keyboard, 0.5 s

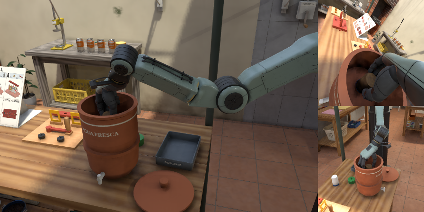R -185 449 824, 0 100 0, -54 0 84, 55, tips 20 19 148, 31 93 150, 8 93 150, -13 48 80. Camera 681, -1 45 89, 100 1 0

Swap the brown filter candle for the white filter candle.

> f5 s1 e1 x26 thumb 2 21 -4 index -1 -12 -2 middle 0 -12 -2 ring 0 0 -3
